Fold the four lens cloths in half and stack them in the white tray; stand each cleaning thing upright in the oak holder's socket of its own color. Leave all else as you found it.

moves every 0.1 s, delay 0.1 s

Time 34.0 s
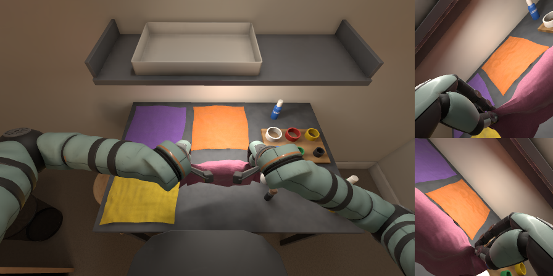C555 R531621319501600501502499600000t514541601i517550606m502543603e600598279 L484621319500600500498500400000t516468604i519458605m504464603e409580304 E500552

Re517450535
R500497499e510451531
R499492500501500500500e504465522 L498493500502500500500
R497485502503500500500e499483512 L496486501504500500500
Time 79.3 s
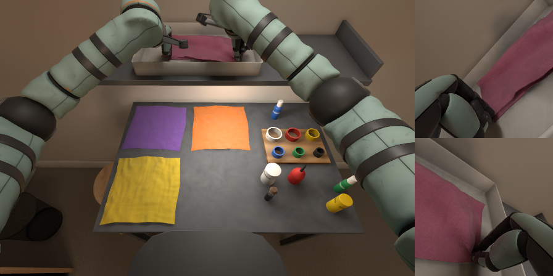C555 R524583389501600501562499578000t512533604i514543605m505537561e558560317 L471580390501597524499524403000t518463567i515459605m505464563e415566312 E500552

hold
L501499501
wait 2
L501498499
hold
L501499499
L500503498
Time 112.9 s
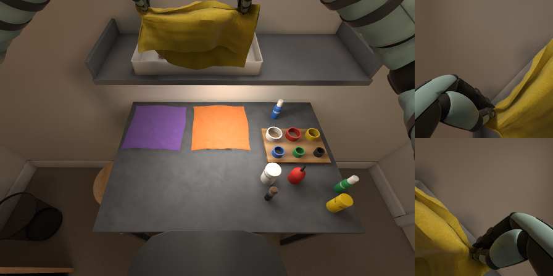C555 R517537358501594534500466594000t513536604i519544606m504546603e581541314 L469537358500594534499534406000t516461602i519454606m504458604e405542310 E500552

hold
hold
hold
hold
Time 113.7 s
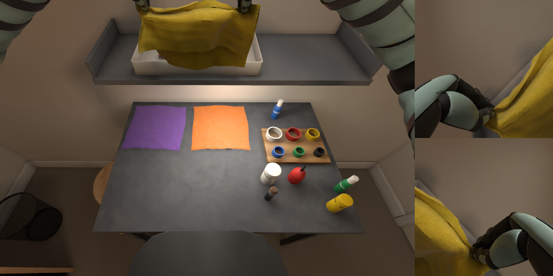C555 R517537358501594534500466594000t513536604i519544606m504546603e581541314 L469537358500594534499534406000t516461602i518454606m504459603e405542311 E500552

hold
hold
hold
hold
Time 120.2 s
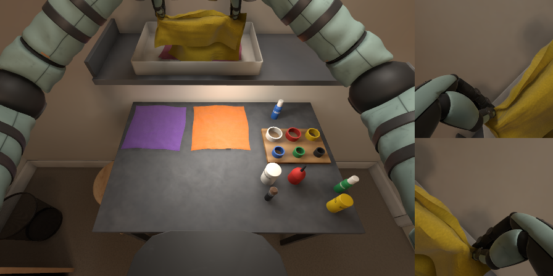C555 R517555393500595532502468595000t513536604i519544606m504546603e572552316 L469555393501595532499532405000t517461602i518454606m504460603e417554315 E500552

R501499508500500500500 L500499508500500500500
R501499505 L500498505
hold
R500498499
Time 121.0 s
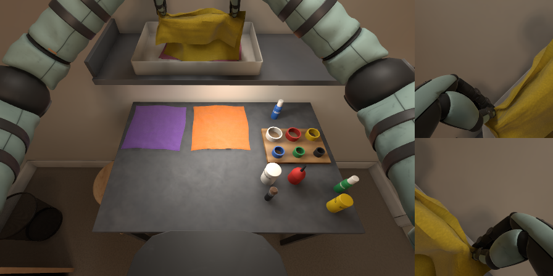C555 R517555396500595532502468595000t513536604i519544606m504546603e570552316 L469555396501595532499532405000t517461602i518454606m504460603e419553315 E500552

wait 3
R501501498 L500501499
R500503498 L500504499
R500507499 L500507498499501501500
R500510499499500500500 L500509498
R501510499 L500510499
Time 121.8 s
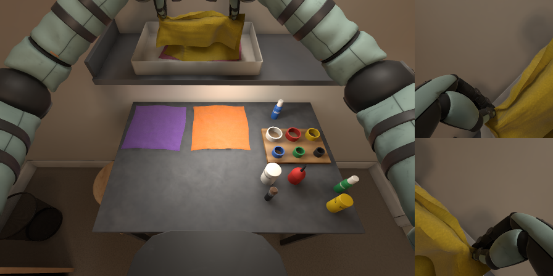C555 R517558396500595532502468595000t513536604i519544606m504546603e571554316 L469558396500595531498531405000t517461602i518454606m504460603e418555315 E500552

R501510499 L500511499
R500510500500499499500 L500510500
R500510502499499499500 L500509502
R501509504499500500500 L500509504499500500500
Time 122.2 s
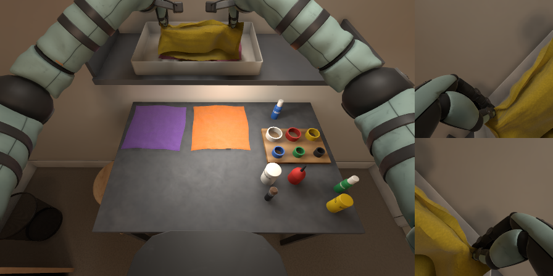C555 R517563396501595531501469595000t513536604i519544606m504546603e571556316 L469563397500595531498531405000t517461602i518454606m504460603e418558314 E500552

R501509505 L500509505
R501508506 L500508507
R500506507 L500507508
R501505508499500500500 L500506508500500500500
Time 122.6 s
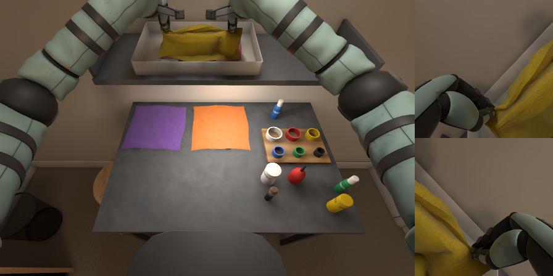C555 R517568399500595530501470595000t513536604i519544606m504546603e569557316 L469568400500595530498530405000t517461602i518454606m504460603e420559315 E500552

R501505509 L500505508499500500500
R500505509 L500504508
R500505509 L500504508
R501504508 L500505509
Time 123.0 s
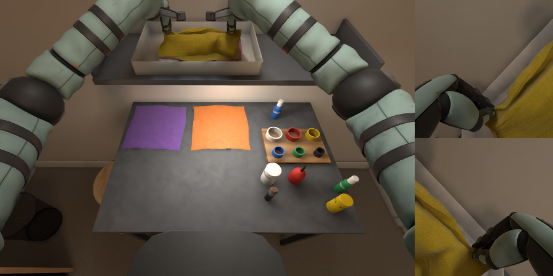C555 R517571404500596529501471596000t513536604i519544606m504546603e566556316 L469571405500596529498529404000t517461602i518454606m504460603e423559315 E500552

R501504508 L500505509
R501504507 L500504507
R501503506 L500502506
R500501504 L500501504
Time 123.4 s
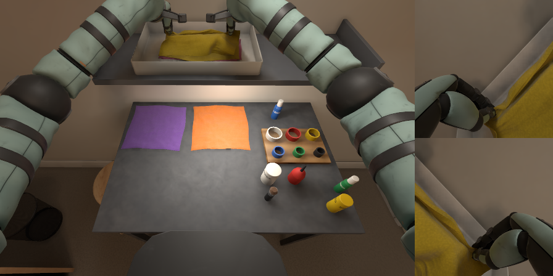C555 R518574409500596529501471596000t513536604i519544606m504546603e563556317 L469574409500596529498529404000t517461602i518454606m504461602e426558316 E500552

R500500502 L500500502
hold
hold
hold
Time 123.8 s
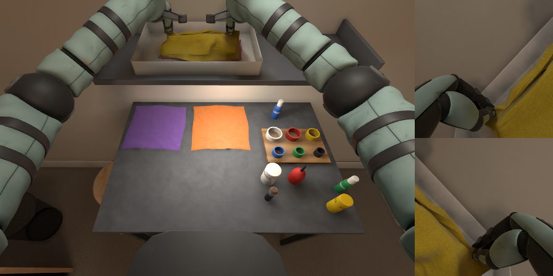C555 R517574410500596529501471596000t513536604i519544606m504546603e563555317 L469574410500596529498529404000t518460602i518454606m504462602e427558316 E500552

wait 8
Lm500504498
hold
hold
Li497523488
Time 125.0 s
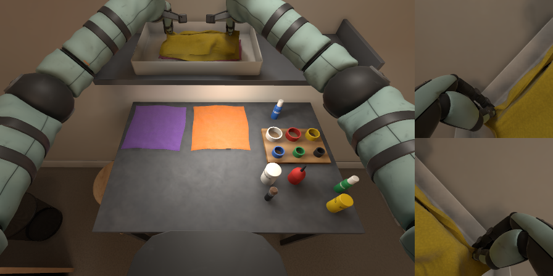C555 R517574410500596529501471596000t513536604i519544606m504546603e563555317 L469574410500596529498529404000t517460602i518454606m503463601e427558316 E500552

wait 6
Lt499479488
hold
hold
hold
Li497524488
hold
hold
Lt500479488
hold
hold
hold
Li497523490
Rt503523488i497481491m500496498 Lt499483491i498521490m501501500
Rt501507496i498495497m500503500 Lt497499498i499506497m500491502
Rt500490500i499510499m499510501 Lt495516503i500493499m500483503
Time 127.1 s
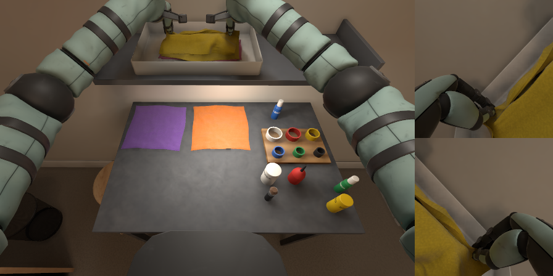C555 R517574410500596529501471596000t512536604i518544606m504546604e563555317 L469574410500596529498529404000t517460602i518453607m504462602e427558316 E500552

Rt501485501i500514500m499512502 Lt495521503i500488499m500481503
Rt501483501i500515499m500510501 Lt495522503i499489498m500483502
Rt500490501i500509500m500505501 Lt498511501i499493499m500492501
Rt500496500i500503500 Lt500503500i500498500
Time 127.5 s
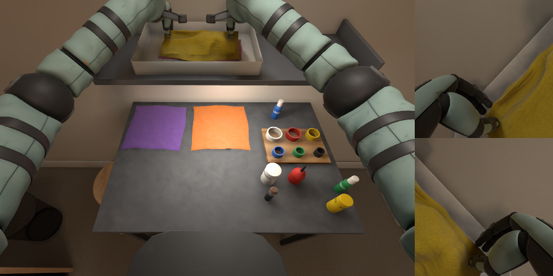C555 R518574410501596529501471596026t513520604i518559605m504559605e563555317 L469574410500596529498529404027t512481605i517441605m503441605e426558316 E500552

Lm500501500
Ri500499500 Li500501500
hold
hold
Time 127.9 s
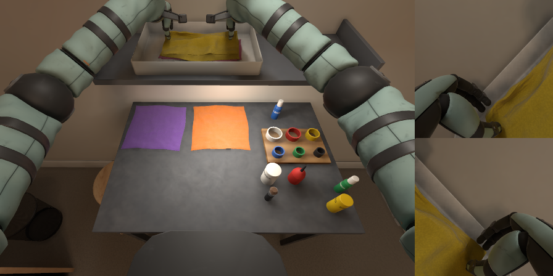C555 R518574410500596529501471596027t513519604i518559605m503559605e563555317 L469574410500596529498529404026t513480604i518441605m503441605e426558316 E500552

R500494500 L500494500
R500488501 L500488501
R500481501 L501481500501500500500
R500476499 L500476498
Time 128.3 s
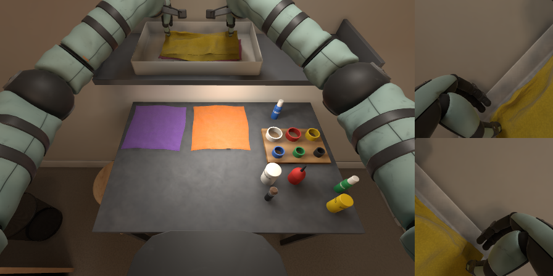C555 R517570410500596529501471596027t513519604i518559605m503559605e561553317 L470570411500596530498530404026t513480604i518442605m503442605e428555317 E500552

R501475493 L500475493
R501476487 L500478487499500500500
R500481481499500500500 L500481482
R501485478498500500500 L500484479498500500500
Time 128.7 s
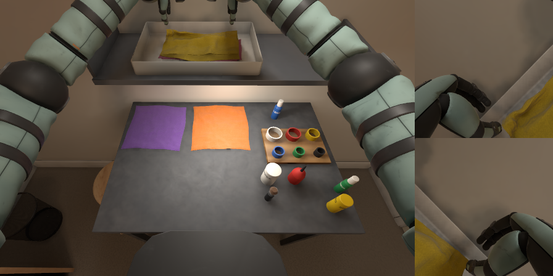C555 R517560405500596528501472596027t513519604i518559605m503559605e563550317 L469560405500596529498529404026t513480604i518442605m503442605e425552317 E500552

R501490476498500500500e512500499 L499489476
R501494475498500500500 L498493475498499500500
R502495474 L496496475
R503496475498500500500 L496497475498500500500
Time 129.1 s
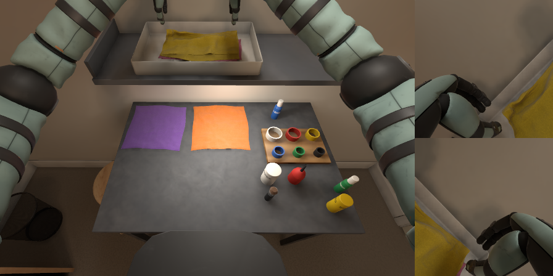C555 R518557396500596527501473596027t513519604i518559605m503559605e570551317 L468557396500596527499527404026t513480604i518442605m503442605e420554315 E500552

R503498478 L496498477
R503498481 L496498481
R501498485 L497498486
R501499490499500500500 L499498490499500500500
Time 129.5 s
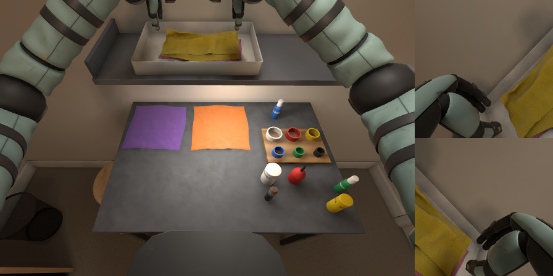C555 R519557388500597526501474597027t513519604i518559605m503559605e574554316 L467557388500597526499526403026t513480604i518442605m503442605e415556314 E500552

R501499495 L499499494
hold
hold
hold
R497500500t500502500i500497500m500497500
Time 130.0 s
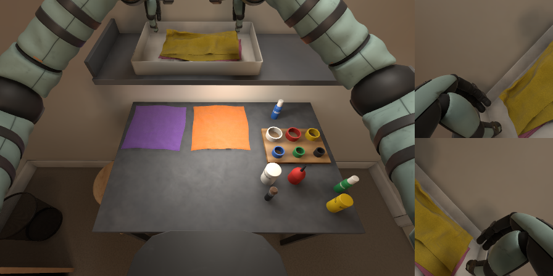C555 R519557387500597525501475597027t513519604i518559605m503559605e574554315 L466557387500597525499525403026t513480604i518442605m503442605e414556313 E500552

R494502503499500500500t500508500i500495500m500495500
R490504507498500500500t500504500m500495500
R486506510t500504500i500495500m500494500
R486508510499500500500t500503500i500495500m500495500
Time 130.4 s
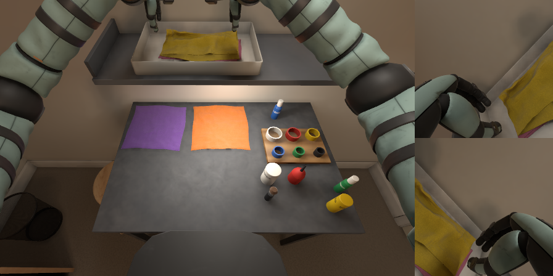C555 R515559390500597523501477597017t513524604i518554605m503554606e569553317 L466557387500597525499525403026t513480604i518442605m503442605e414556313 E500552

R486510509498500500500
R487511508t500504500
R489512507499500501500t500506499i500496499m500497499
R490513506t500501500i500499500m500499500
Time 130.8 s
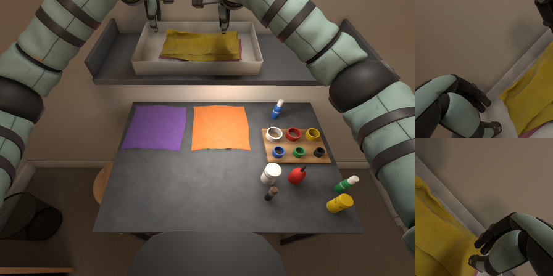C555 R509565395500598520501480598008t513529604i518549605m503550605e562553317 L466557387500597525499525403026t513480604i518442605m503442605e414556313 E500552

R491515505t499500500
R493516504m500501500
R494517502i500501500
R496516501
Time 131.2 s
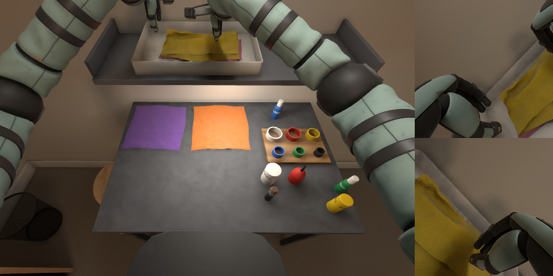C555 R505573397500598520501480598008t512529604i518549605m503549605e559556317 L466557387500597525499525403026t513480604i518442605m503442605e414556313 E500552

R497513500
R499509499
R500505498
R500502498
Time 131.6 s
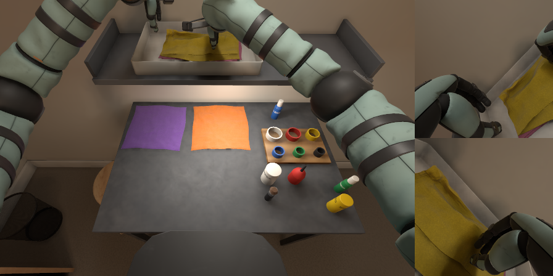C555 R504578397500598520501480598008t512529604i518550605m503550605e558558317 L466557387500597525499525403026t513480604i518442605m503442605e414556313 E500552

hold
hold
hold
R501499498
R501501498500501500500
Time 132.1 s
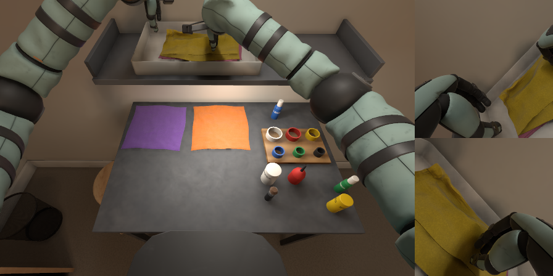C555 R504579397500598520501480598008t512529604i518550605m503550605e558559317 L466557387500597525499525403026t513480604i518442605m503442605e414556313 E500552

R501503499
R501504498500500499500
R502503496
R501501495
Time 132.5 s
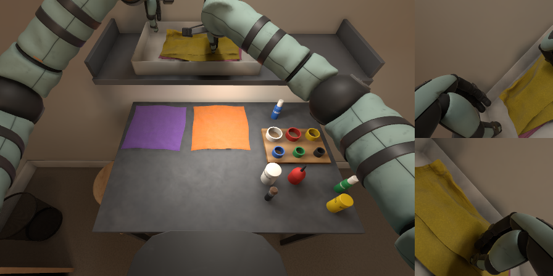C555 R504581397501598520502480598008t512529604i518550605m503550605e558560316 L466557387500597525499525403026t513480604i518442605m503442605e414556313 E500552

R501500493
R501499492
R501498492t501500500
R500499493
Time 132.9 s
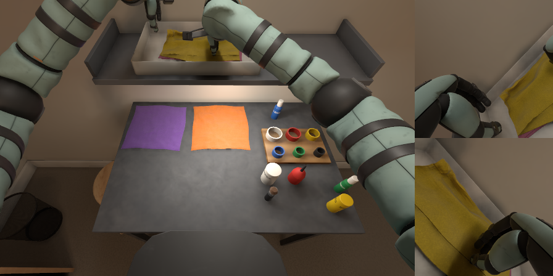C555 R504581394501598520502480598008t512529604i518550605m503550605e560561316 L466557387500597525499525403026t513480604i518442605m503442605e414556313 E500552

R500499493
R501499492
R501498493
R500498494t500499501
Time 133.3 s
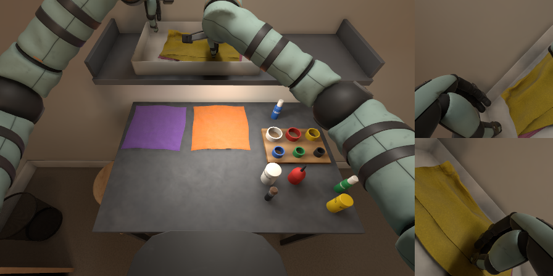C555 R504581392501598520502480598008t513530604i518550605m503550605e561563316 L466557387500597525499525403026t513480604i518442605m503442605e414556313 E500552

R500499495e501497500
R501499496
hold
Rt499499500
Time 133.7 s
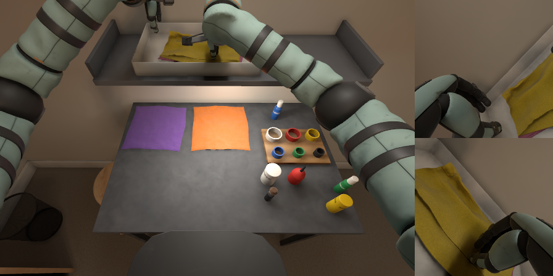C555 R504581391501598520502480598007t513530605i518550605m503550605e562563316 L466558387500597525499525403026t513480604i518442605m503442605e414557313 E500552

hold
Rt499498500
R500497499t499495500i500503500m500503500 Lt500503500i500497500m500497500
R500490498t499489500i500508500m500508500 L501498498t500509500i500491500m500491500
R502482498t500482499i500513500m500513500 L501498496t500514500i500486500m500486500
R507472495t500483499i500516500m500514500 L501498492t500513500i500487500m500487500
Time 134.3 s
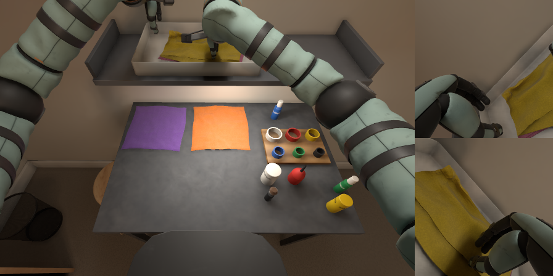C555 R505576391501598520502480598030t512517604i518559605m503559605e562561316 L466558386500597525499525403046t513490605i518431605m503431606e414557313 E500552

R511465491t501483500i500518500m500516500 L502498488
R518466485m500513500 L503498484
R523471480t500494500 L504498480
R523482472t500498500 L506499474e492500497
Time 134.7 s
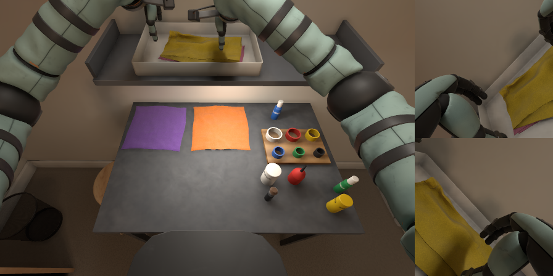C555 R513563384500598520502480598057t513504604i518574605m503574605e568557316 L468557379501597525499525403058t513496604i518426605m503426605e412558312 E500552

R521493465 L507500469
R517499461e525507493 L508502466499500500500
R513500460 L508503465498500500500
R511501459 L508504465
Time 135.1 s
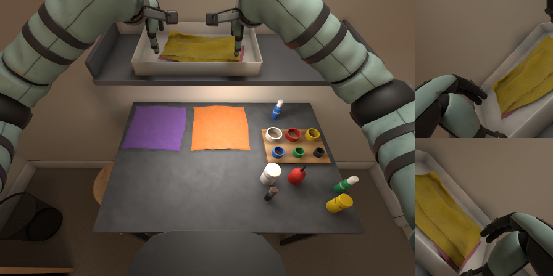C555 R519563367500598521502479598058t513504604i518574605m503574605e579560313 L471559365501597525499525403058t513496604i518425605m503426605e408558311 E500552

R510502458 L509506465497500500500
R510503459 L510507465
R510504460 L511510466497501500500
R513509464498500500500 L513517469496501500500
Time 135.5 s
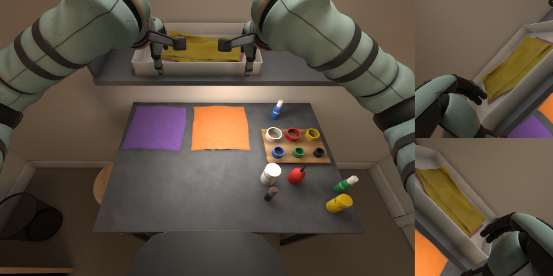C555 R523564352501598521501479598058t513504604i518575605m503574605e589559310 L474563352501598522498522403058t513496604i518425605m503426605e406555310 E500552

R514515471 L514524474495500500500
R513525479496500500500e516517488 L514530481495500500500e508513502
R511533486495500500500e511528487 L511534487495500501500e509522500
R509537491495500500500e509531485 L509537490495500500500e507526498
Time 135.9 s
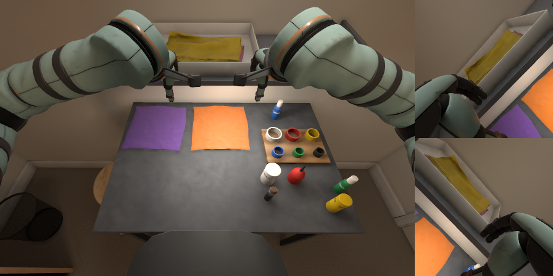C555 R529577342500599516501484599058t513504604i518575605m503574605e596565304 L480579343500599515498515401058t513496604i518425605m503426605e408560311 E500552

R507538493495500500500e507532484 L508537492495500500500e506527496
R506539493495500500500e505532483 L507537494495500500500e506528494
R505538495495500500500e504529482 L506535495496500500500e505528492
R504534497496500500500e503524484 L505532496497500500500
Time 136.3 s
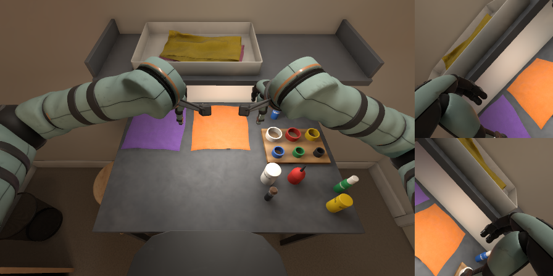C555 R532593340500600509501491600058t513504604i518575605m503574605e599578297 L483593340500600508498508400058t513496604i518425605m503425605e411572308 E500552

R503528498497500500500e502519487 L504526498497500500500
R502521498497500500500 L503519499
R501513499 L502512499
R501506499 L501505499
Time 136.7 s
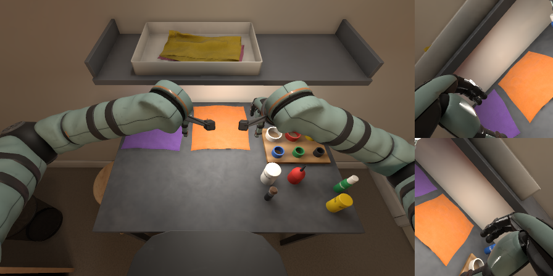C555 R533603339500600505501495600058t513504604i518575605m503574605e600584292 L485603340500600505498505400058t513496604i518425605m503426605e412578306 E500552

L500500499
hold
L499498498499500500500
R499498499
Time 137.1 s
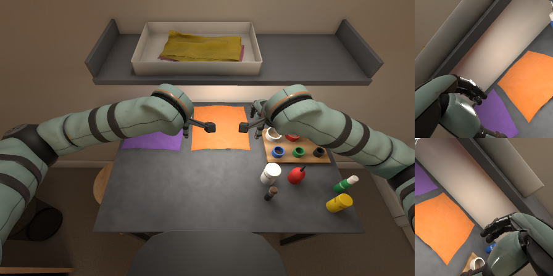C555 R533604339500600505501495600058t513504604i518575605m503574605e600585292 L485603340500600505498505400058t513496604i518425605m503426605e412579306 E500552

hold
hold
L500499499
hold
R499498499
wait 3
R500501499 L500500499
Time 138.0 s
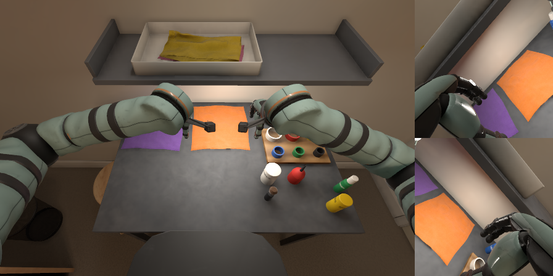C555 R533603339500600505501495600058t513504604i518575605m503574605e600585292 L485604340500600505498505400058t513496604i518425605m503426605e412579306 E500552

R500507499e501504503 L500506499e499505502
R499514499499500500500e502510507 L500515499e498512505
R499521500e503516508 L499521500e498519506
R500525501e504518506 L499524501e498521506
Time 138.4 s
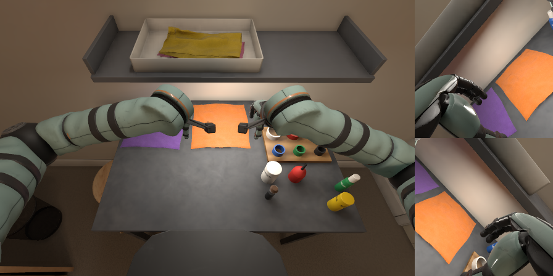C556 R532604338500600504501496600058t513504604i518575605m503574605e601584292 L485604339500600505498505400058t513496604i518425605m503426605e412579306 E500552

R500523500e503518506 L500524500e498520507
R500520498e503518507 L500521498e498518508
R500519498e502517508 L500519498e498517508
R500517499e502516509 L500517498e499516509
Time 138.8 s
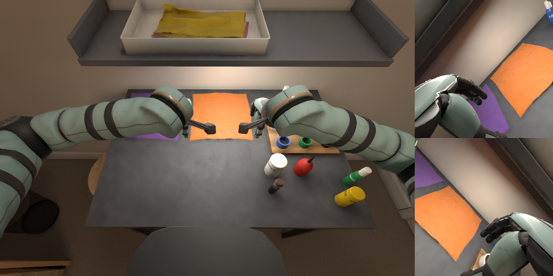C559 R533605333500600504501496600058t513504604i518575605m503574605e603581289 L485605333500600505498505400058t513496604i518425605m503426605e411576304 E500552

R500517499e502515509 L500517499e499515510
R499518499e503514510 L500517499e498513510
R499516499e503511511 L499515499e498509512
R500511498e503507513 L499511498e498504514
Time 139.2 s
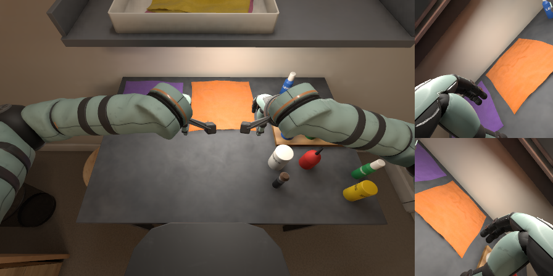C561 R532603328500600504501496600058t513504604i518575605m503574605e604578289 L485603329500600505498505400058t513496604i518425605m503426605e410572304 E500552

Re503500512 L500504498e499496513
R500498499501500500500 Le499492506
L500497498
R499499497
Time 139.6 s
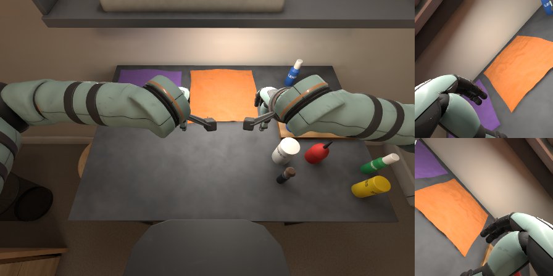C562 R533600325500600505501495600058t513504604i518575605m503574605e605572289 L485600325500600505498505400058t513496604i518425605m503426605e410564304 E500552

hold
hold
R500502502499500500500 L500502503
R501506505 L501506505
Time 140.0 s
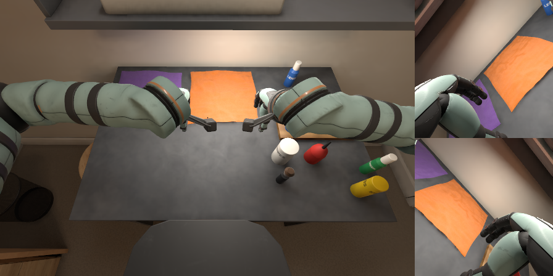C562 R533600325500600505501495600058t513504604i518575605m503574605e605572289 L485600326500600505498505400058t513496604i518425605m503426605e410565304 E500552

R501511509499500500500 L502511509499499499500
R502516514498499500500 L502516514
R503518518 L502518518498499500500
R503518519499499500500 L502519520498499500500
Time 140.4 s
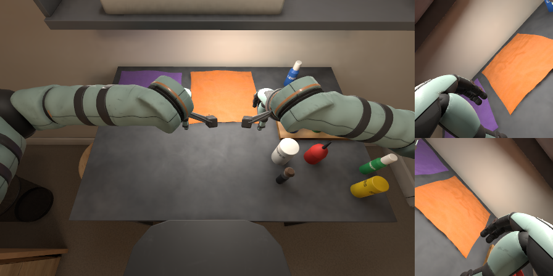C562 R534606331500600502500498600058t513504604i518575605m503574605e605576287 L486606331500600503500503400058t513496604i518425605m503426605e411570303 E500552

R502518519498499500500 L502518519
R502518520 L502517519500499500500
R502516521 L502516520
R502515521500500500500 L502516521500500499500
